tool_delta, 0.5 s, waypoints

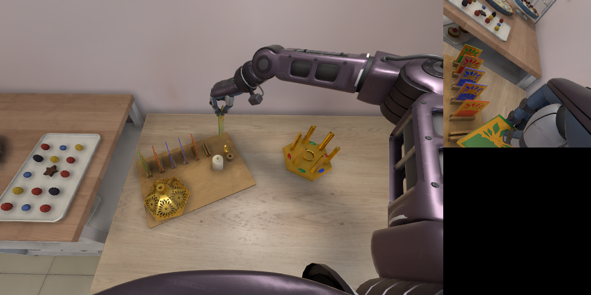R -3 409 404, -7 100 0, -96 -7 29, 0, tips 13 33 104, 20 44 106, 5 45 105, -8 33 49, -18 34 44. Base. Head 0 56. Camera 627, 0 83 56, 100 0 0

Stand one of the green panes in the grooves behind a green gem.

R477432490501498543501t502512496i498492497m499494497r499502499l500502500 B500500500
